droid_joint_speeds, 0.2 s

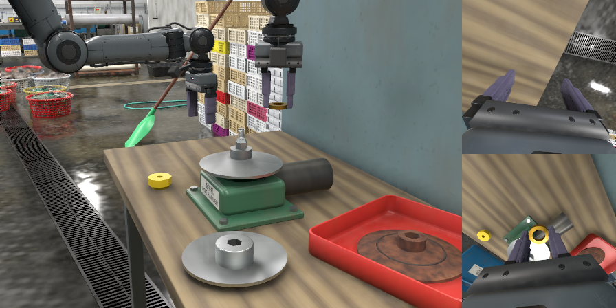R joints 91 23 -114 85 -67 3 -78, 523 -138 185, 1 0 -100, 77 -63 1, 38. L joints 19 -1 4 78 -17 -97 14, 540 240 81, 0 0 -100, 0 100 0, 94. Torso joints 545. Camera -78 -931 380, 50 81 -30, 85 -52 0

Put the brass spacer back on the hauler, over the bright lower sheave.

[0.10, 0.55, 0.06, 0.99, -0.10, -0.30, 0.36, 0.70, 0.00, 0.00, 0.00, 0.00, 0.00, 0.00, 0.00, 0.00, 0.000]
